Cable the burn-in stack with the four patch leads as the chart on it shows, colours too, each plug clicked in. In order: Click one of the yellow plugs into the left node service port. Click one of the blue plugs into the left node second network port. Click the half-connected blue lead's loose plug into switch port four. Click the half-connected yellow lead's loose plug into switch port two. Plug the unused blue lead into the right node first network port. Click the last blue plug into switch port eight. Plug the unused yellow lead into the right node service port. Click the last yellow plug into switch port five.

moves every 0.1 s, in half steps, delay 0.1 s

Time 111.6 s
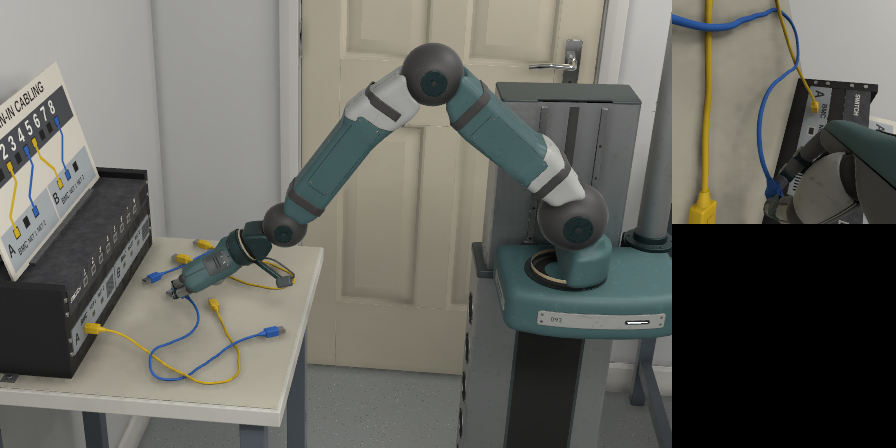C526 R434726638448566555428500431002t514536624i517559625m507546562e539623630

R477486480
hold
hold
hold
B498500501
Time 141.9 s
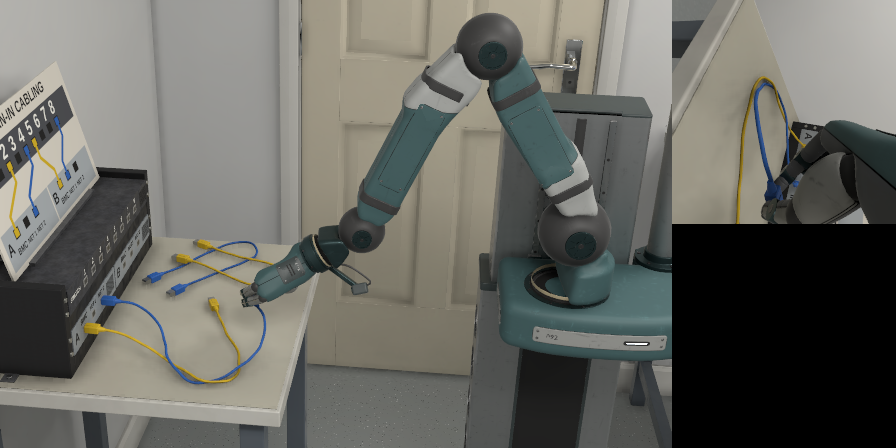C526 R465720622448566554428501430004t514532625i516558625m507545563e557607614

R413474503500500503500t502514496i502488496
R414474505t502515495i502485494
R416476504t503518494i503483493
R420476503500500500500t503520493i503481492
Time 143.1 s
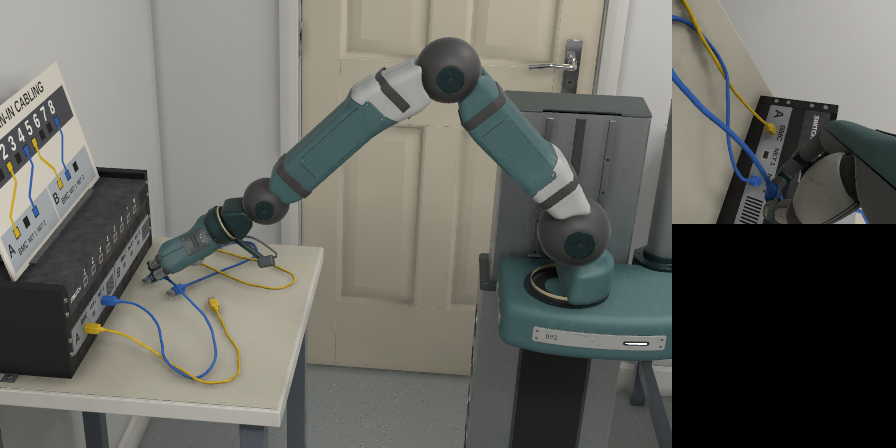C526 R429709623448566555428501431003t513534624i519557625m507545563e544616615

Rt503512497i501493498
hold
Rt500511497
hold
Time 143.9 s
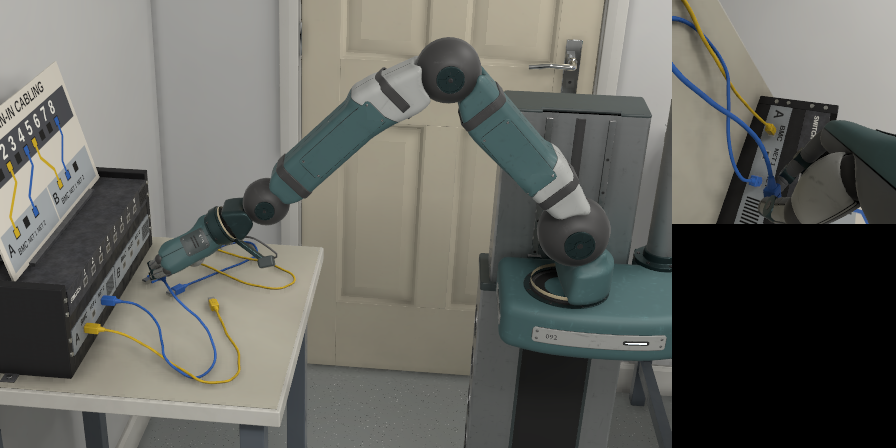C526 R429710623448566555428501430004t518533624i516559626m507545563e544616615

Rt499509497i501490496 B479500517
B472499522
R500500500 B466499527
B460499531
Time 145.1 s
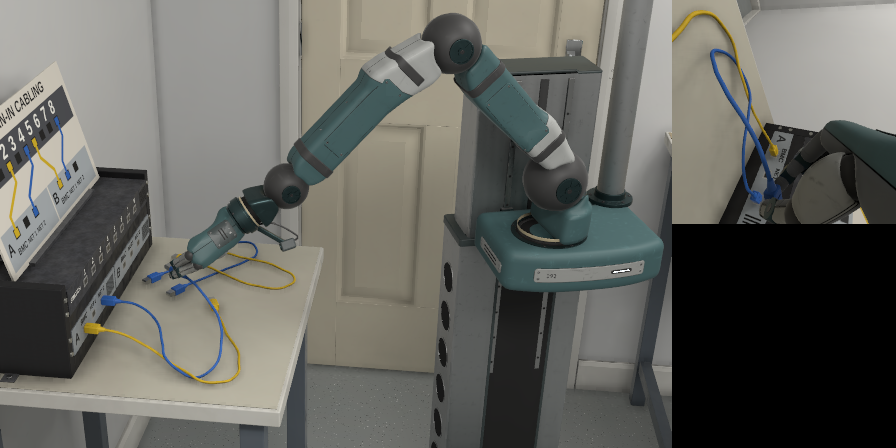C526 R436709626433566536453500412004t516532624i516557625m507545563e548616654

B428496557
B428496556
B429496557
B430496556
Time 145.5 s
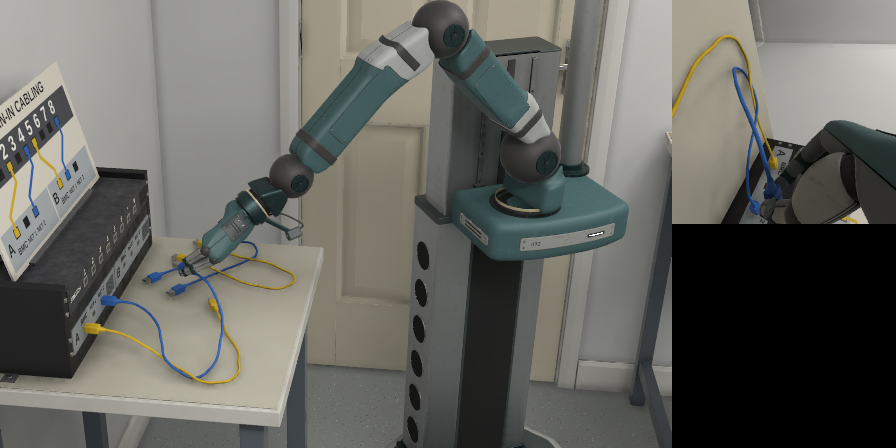C526 R440709628428566523470500405004t516532624i516558625m507545563e545616675

B432496554
B434496552
B438497549
B442497545
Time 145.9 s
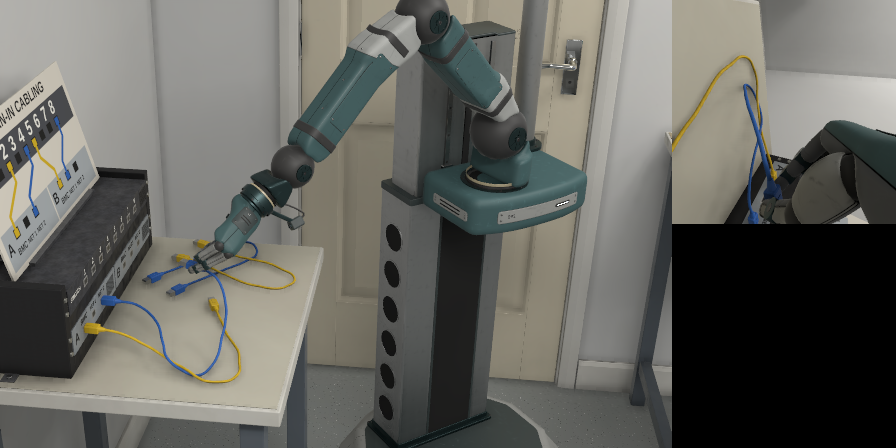C526 R443709631425566512485500401004t516532624i516558625m507545563e538616696

B446497543
B452497539
B456498534
R500500500 B462498528
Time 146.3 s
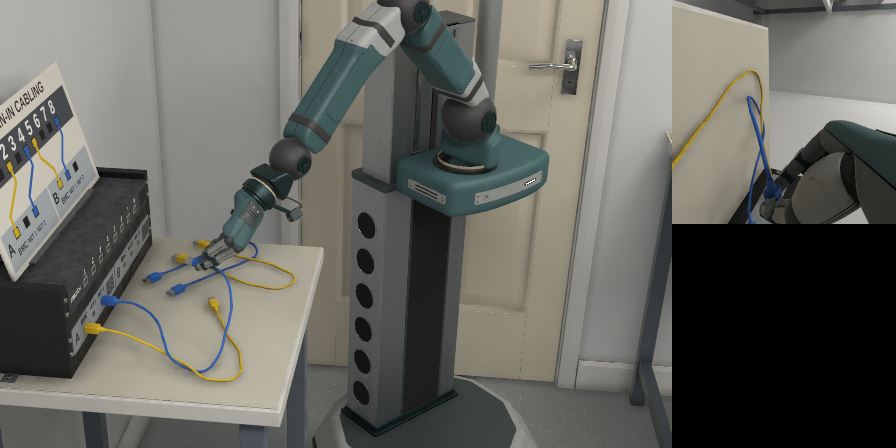C526 R446709633425566500500500400004t516532624i516558625m507545563e531616711

B469498524
B475499518
R500500500 B482499511
R498500501t500512497 B489499506
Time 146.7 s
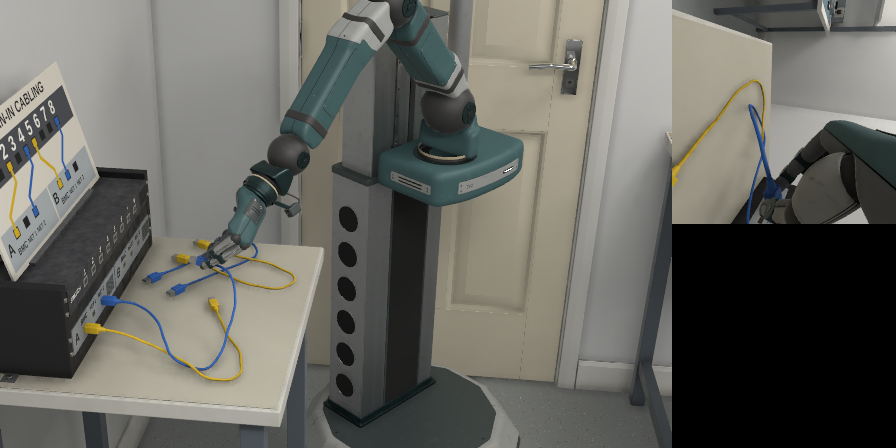C526 R447709635425566494508500400004t516532624i516558625m507545563e525616719

Rt500511497i501491497
hold
Rt500510497
hold
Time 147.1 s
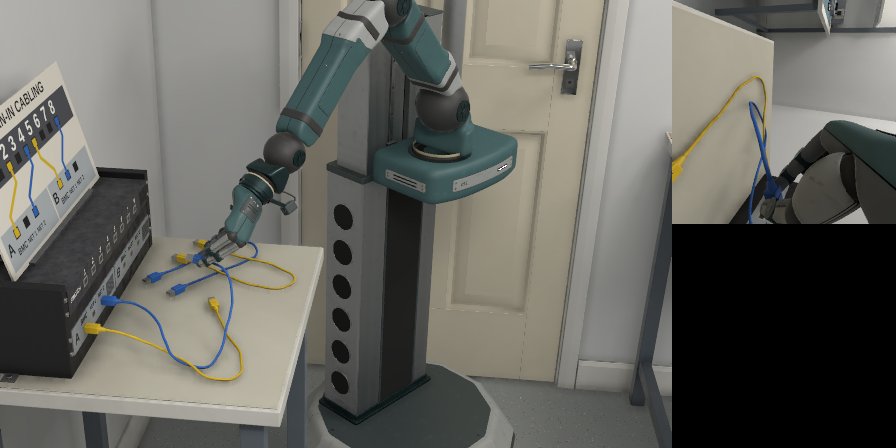C526 R445710637425566494509501400004t516533624i516558625m507545563e524616721

hold
hold
hold
hold
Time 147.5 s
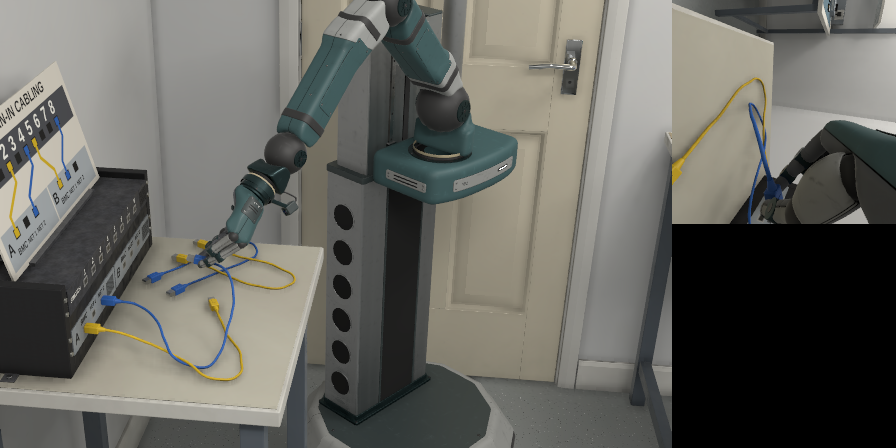C526 R446710636425566493509501400004t515533624i516558625m507545563e524616721

hold
R461486503501508494500t501515495i502486495
R420476506498518488500t502518494i503483494
R402480509497522487500
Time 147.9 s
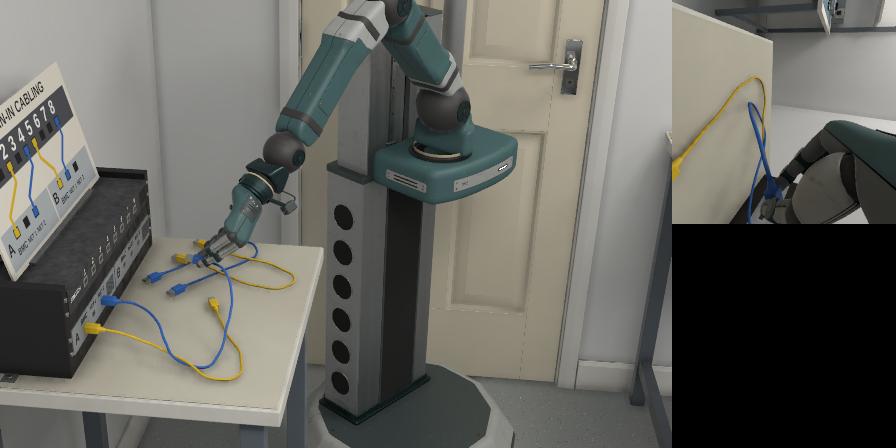C526 R443708636426567495507501400004t515533624i516558625m507545563e523617721

R402488509497520487500t503521492i504479491
R412492509498518488500t503525490i505476489
R424496507499514493500t503529487i505473486
R441500506499508498500t504532485i506469483
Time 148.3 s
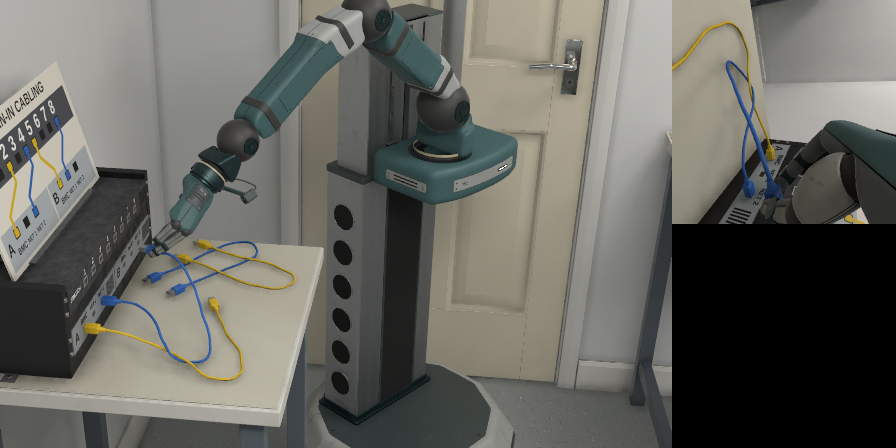C526 R422706638433574505492499400003t515534624i516557625m507545563e514624719

R460504504498504501500t504535483i507466481
R478502505t505534484i507467482
R493500501500500500500t504527489i505473487m500501499
R500498500500500500500t504520493i503480492m500501498
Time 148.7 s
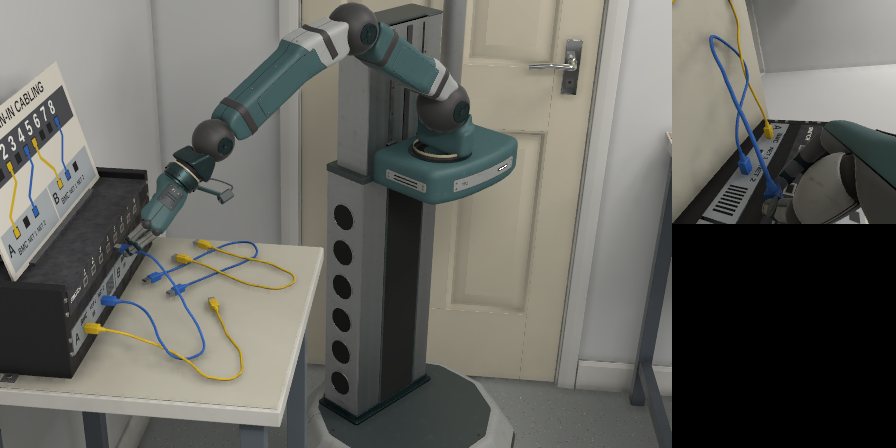C526 R413706639434575508487499401002t514534624i516557625m507545563e509629718

Rt504517494i503484493m500501499
R506500501
R526500497500498500500i503483493m500500501
R543500496500496500500
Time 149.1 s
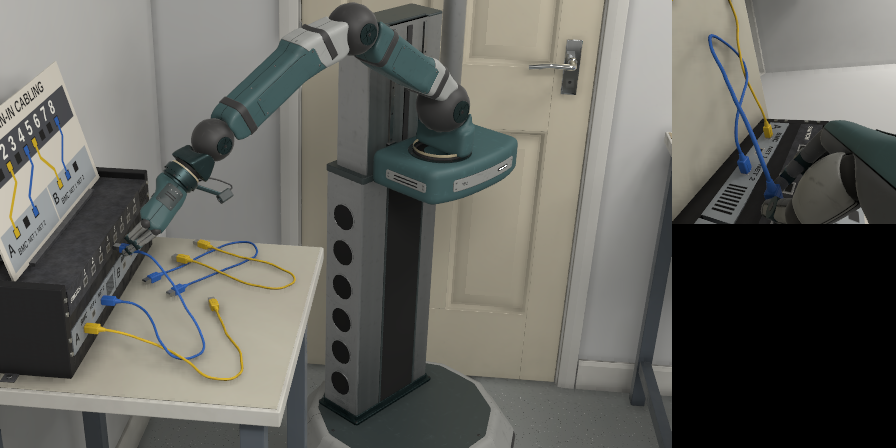C526 R413706639434575508487499401003t515534624i516558625m507546561e509629718

R533498496500496500500
hold
hold
hold
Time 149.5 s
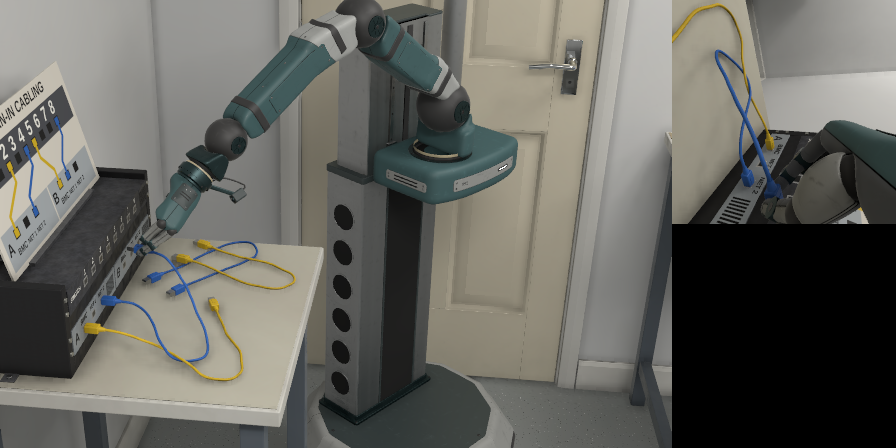C526 R419706639434575506490499401003t515534624i516558625m507546562e512626719

hold
R501500502 B499500500
B490500506
B475500515
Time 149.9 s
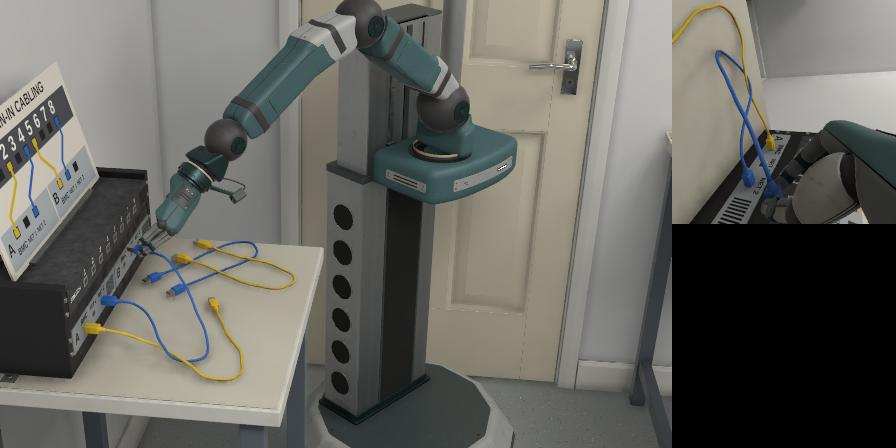C526 R420706638434575506490499400003t515534624i516558625m507546562e512626719

B463500516
B458500514
B464501512
B479501504
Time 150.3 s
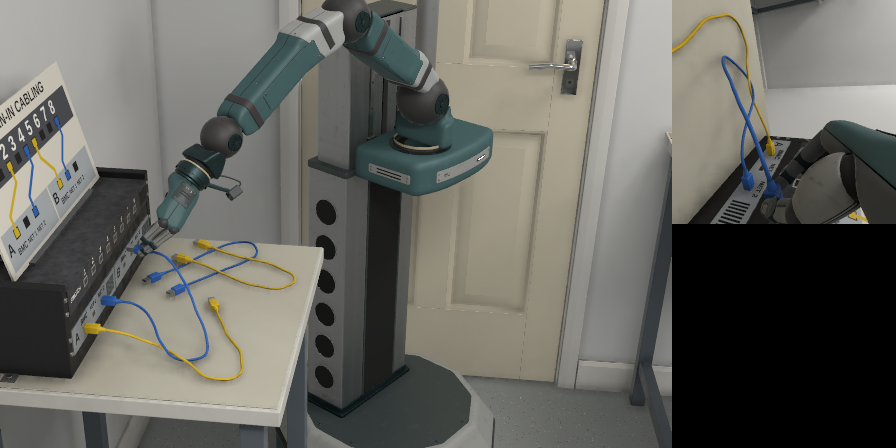C526 R419706639434575501498499400003t515534624i516558625m507546562e506626726

hold
hold
hold
hold
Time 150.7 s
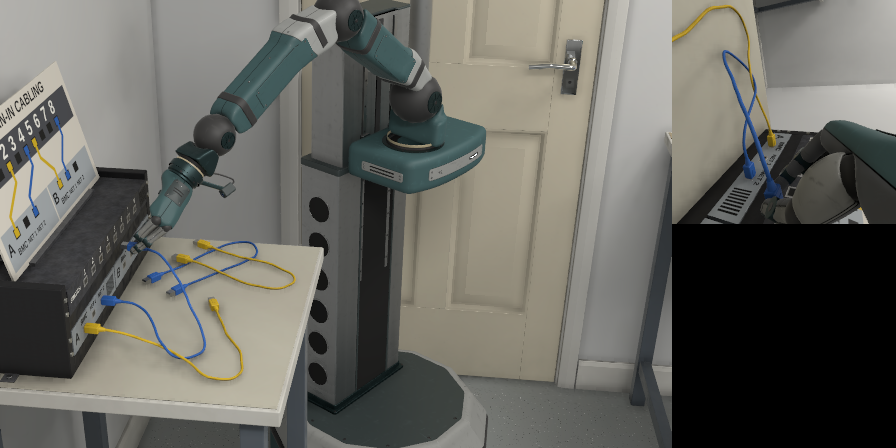C526 R416706641434575501498499400003t515534624i516558625m507546562e502626729

hold
hold
hold
hold
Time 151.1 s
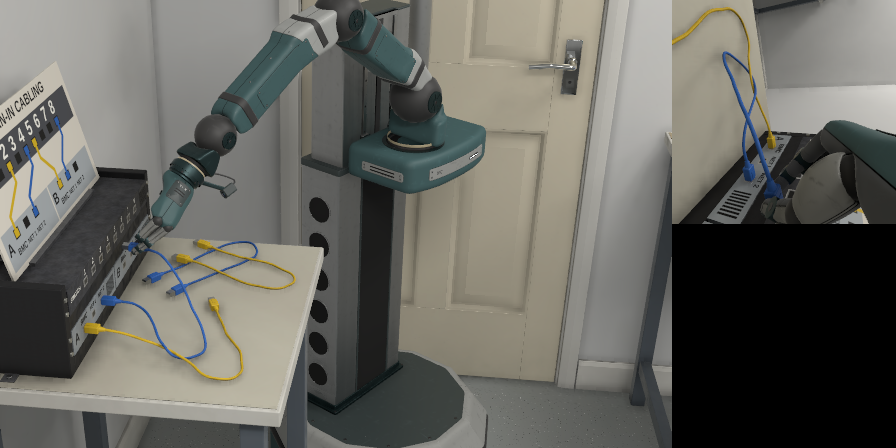C526 R416706641434575500498499400003t515534624i516558625m507546562e502626729

hold
R487500493498506494500 B500500500
R473500486497510490500
R478500489498508491500
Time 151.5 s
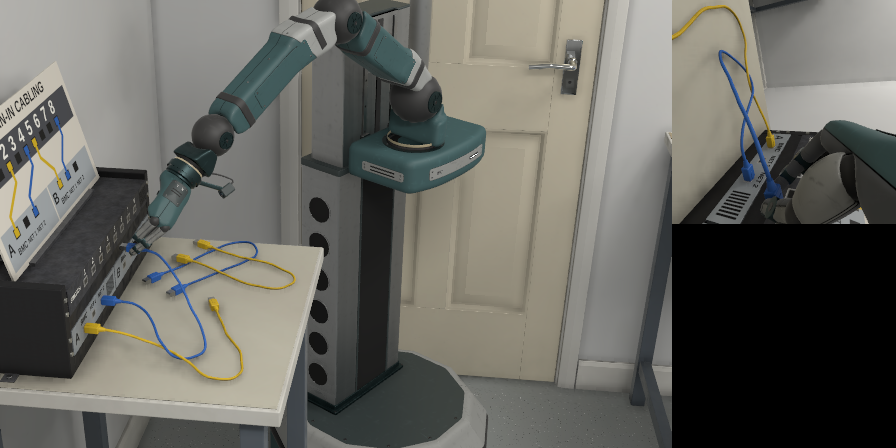C526 R415706640436577501496498400003t515534624i516558625m507546562e501627728

hold
R501498502
hold
hold
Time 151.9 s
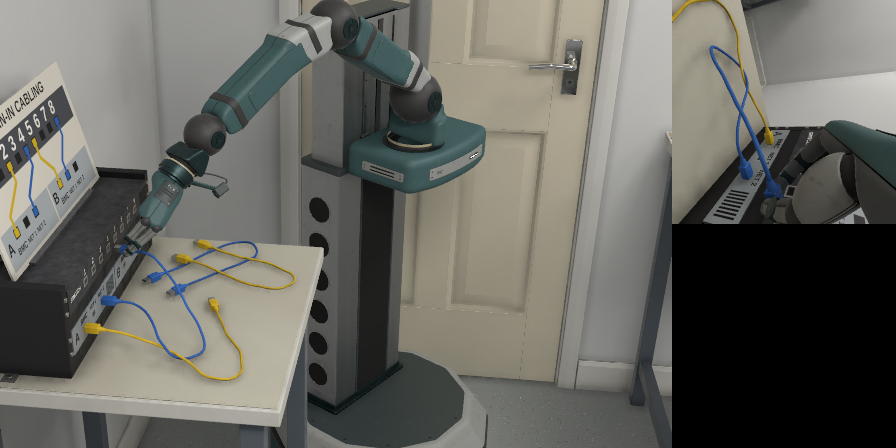C526 R413706639438579502493498400003t515534624i516558625m507546562e499629727

R496500501501498502500
R493498503503498503500
R490498503
R491498502
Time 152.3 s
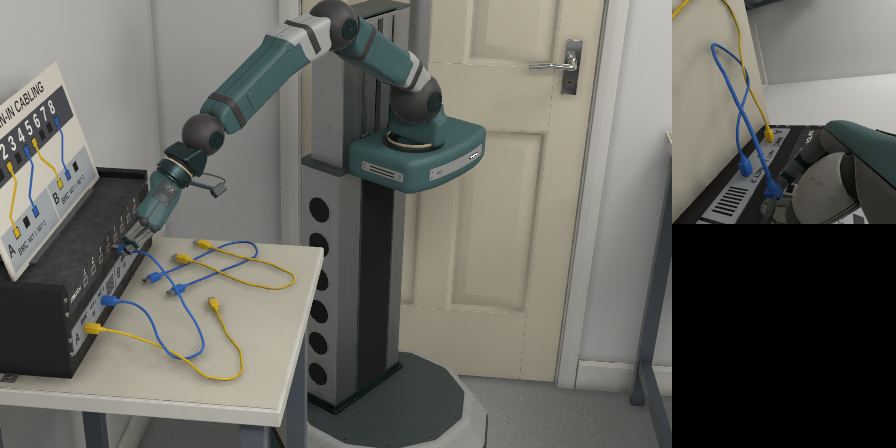C526 R412706640437578503494499400003t515534624i516558625m507546562e499630727

R496500501
R496500501500500500500
hold
R496500498
